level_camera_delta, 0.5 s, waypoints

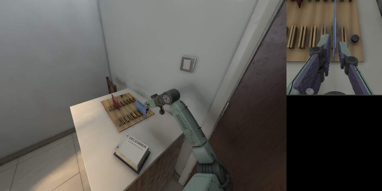R 31 408 567, -44 65 61, 81 0 59, 14. Base. Camera 553, 0 50 87, 100 0 0

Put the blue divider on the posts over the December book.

R482539521500500500500
